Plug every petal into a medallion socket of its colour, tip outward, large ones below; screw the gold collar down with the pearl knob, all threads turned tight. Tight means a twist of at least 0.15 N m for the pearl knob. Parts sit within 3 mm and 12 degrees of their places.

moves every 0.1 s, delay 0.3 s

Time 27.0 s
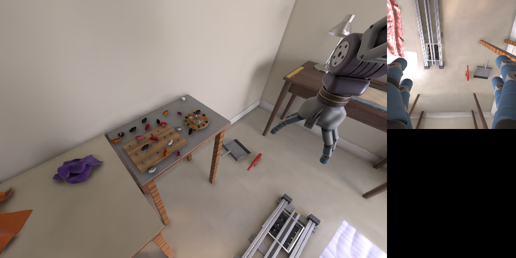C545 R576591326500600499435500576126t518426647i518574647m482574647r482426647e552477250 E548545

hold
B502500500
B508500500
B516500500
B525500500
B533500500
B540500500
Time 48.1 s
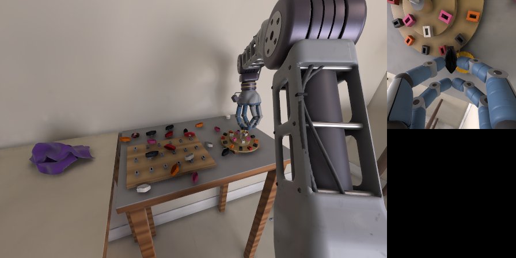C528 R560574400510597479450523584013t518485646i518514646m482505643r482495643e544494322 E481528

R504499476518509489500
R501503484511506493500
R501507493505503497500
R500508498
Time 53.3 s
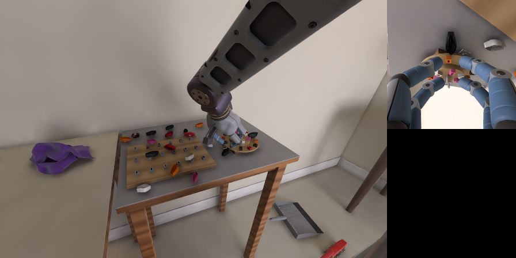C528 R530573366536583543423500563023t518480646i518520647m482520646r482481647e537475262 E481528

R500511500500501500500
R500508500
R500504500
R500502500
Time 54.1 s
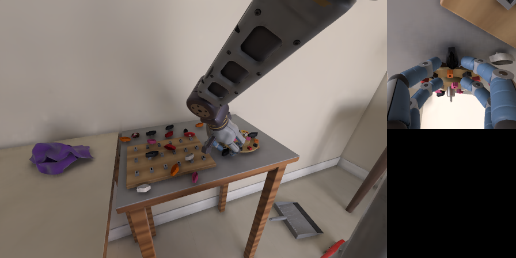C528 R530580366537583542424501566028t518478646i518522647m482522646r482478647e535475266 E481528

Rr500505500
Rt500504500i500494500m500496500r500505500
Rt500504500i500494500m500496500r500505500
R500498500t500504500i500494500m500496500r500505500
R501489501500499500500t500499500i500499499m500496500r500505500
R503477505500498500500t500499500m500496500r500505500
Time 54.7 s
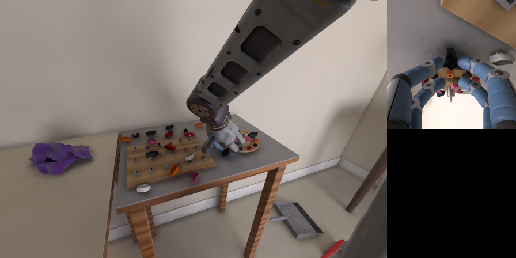C528 R530580366537583542424500565017t518483647i518516647m482517646r482484647e535475266 E481528

R511464520500492500500m500496500
R519457536500484500500m500496500
R526468547500479500500t500510496i500486495m500489495r500512494
R528483551500477500500t500519492i500474488m500477488r500524487
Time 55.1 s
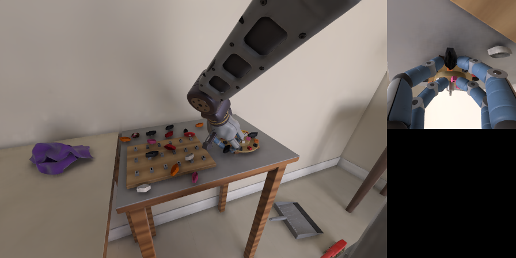C528 R531573368536583543423501563018t518482647i518515647m482513646r482489647e537475263 E481528

R528502551500478499500t500525487i500465480m500471481r500531479
R525518546500480499500t500524488m500474483r500527482
R518527533500485499500m500474484
R509525516r500526483
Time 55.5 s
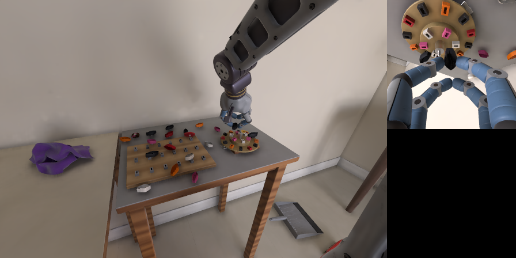C528 R542562388520583551407500537013t518484646i518513646m482507644r482496644e536475270 E481528

R502517504501497500500
R499508500
hold
hold
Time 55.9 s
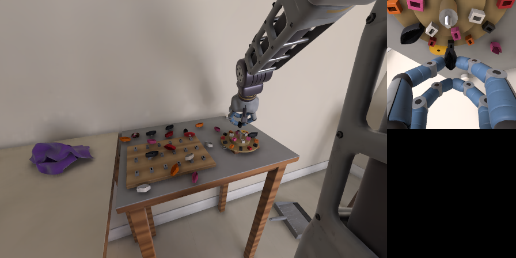C528 R548572400512583554402500521012t518484646i518513646m482506643r482496643e538477282 E481528

hold
hold
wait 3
R499502500500500499500
R499504501
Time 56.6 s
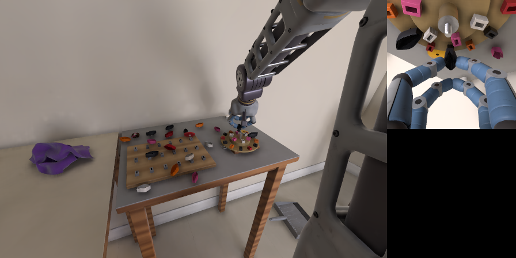C528 R548573399511583554402500520012t518484646i518513646m482506643r482496643e538477282 E481528

R500505502
R501504502
R500505501
R500506500
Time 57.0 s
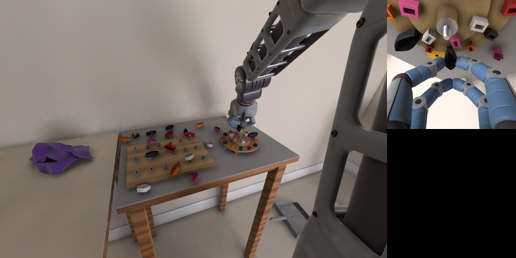C528 R548574400512583554402501520012t518484646i518513646m482506643r482496643e538477283 E481528

R500505500
R500503500
hold
hold
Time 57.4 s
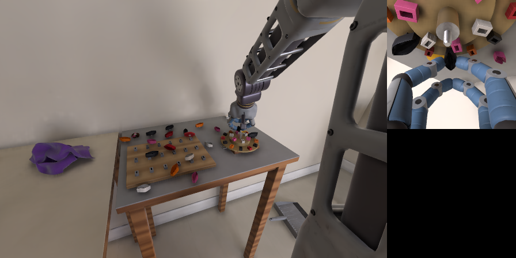C528 R548576400512583554402501520012t518484646i518513646m482506643r482496643e538477284 E481528

Rt500518492i500474487m500480489r500520488
Rt500506498i500490497m500493497r500507497
Rt500499500i500500501m500500501r500500501
Ri500501500m500501500r500499500
Rt500499500
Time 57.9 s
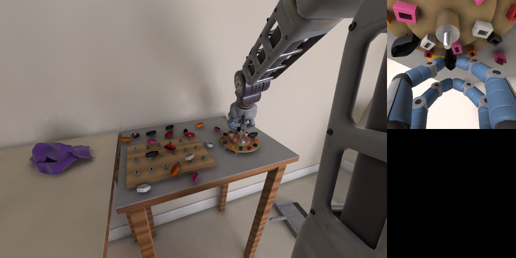C528 R548576400512583554402501520014t518484646i518514647m482507644r482496644e538477284 E481528

Ri500500499m500500499r500500499
Rt500497500i500502499m500502499r500498499
R500499500
R499491500
R497482500499502500500i500502500m500505501r500495501
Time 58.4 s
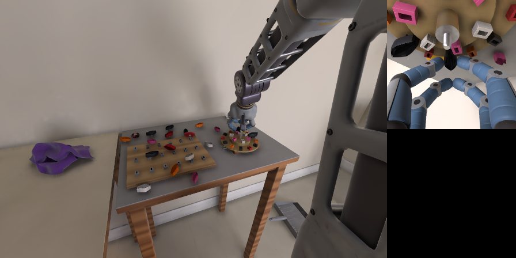C528 R548576400512583554402501520018t518482646i518516646m482509644r482494644e538477284 E481528

R489482502494509502500m500507502r500490502
R479487503487517504500t500501501i500502501m500507503r500490503
R470492505481525508500m500505502r500492502
R464495506478530511500m500503501
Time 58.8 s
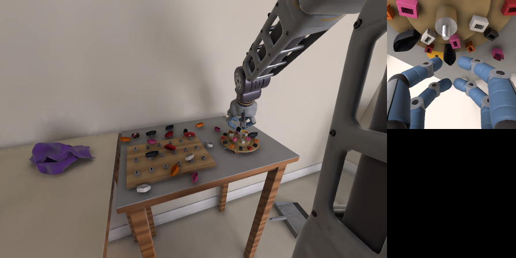C528 R547572400513584553403501523022t518480646i518518646m482512644r482491644e537477283 E481528

R462505508478532514500
R464513508480531516500m500502500
R473518507485524514500
R483517505491516511500
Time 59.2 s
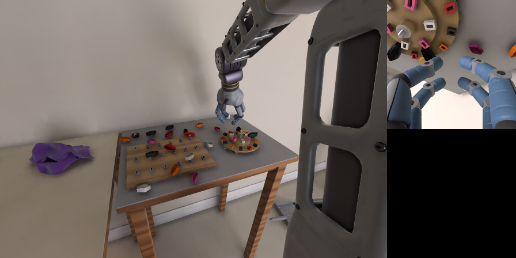C528 R532569402514598517422500562023t518480647i518519647m482518646r482481646e533482300 E481528

R492510503496508506500
R497504501
hold
hold
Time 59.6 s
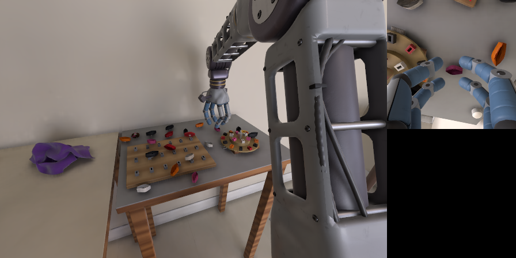C528 R523576403501600500441501580023t518481647i518519647m482520646r482481646e532488313 E481528

R501502500500501501500t500499500i500502500m500501500r500498500
R501504500t500495500i500505500m500505500r500494500
R500506500500501500500t500492500i500508500m500508500r500491500
R500508500t500491500i500509500m500509500r500491500
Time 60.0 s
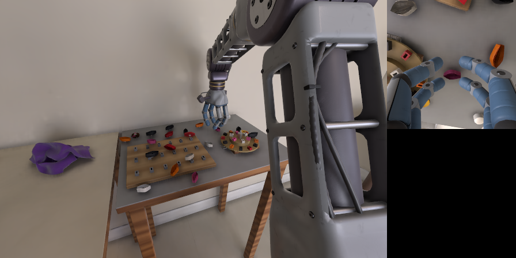C528 R523576403500600500441500580023t518480647i518519647m482520646r482481646e532488313 E481528

R500511500500501500500
R500513500500502500500
R500512500
R500508500r500499500
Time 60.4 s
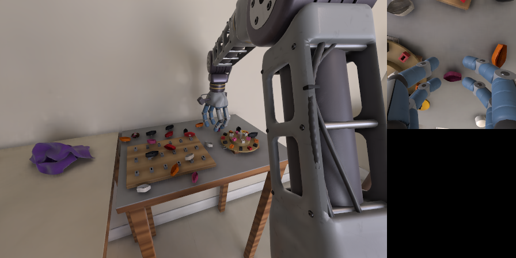C528 R523579403500600500442500581039t518472647i518527647m482527646r482472646e532489314 E481528

hold
R500501500
hold
hold
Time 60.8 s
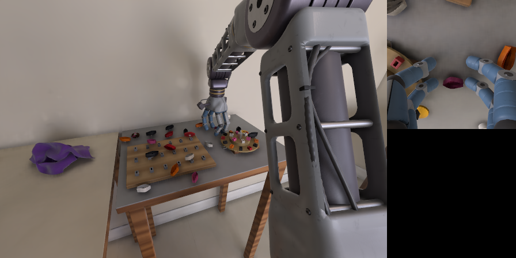C528 R523583403500600500443500582043t518470647i518530647m482530646r482470646e532489315 E481528

Rt500503500i500498500m500499500r500501500
Rt500506500i500495500m500495500r500505500
Ri500494500
Rt500506500i500494500r500505500
Ri500495500m500496500r500505500
Rt500502499i500498499m500499500r500501500
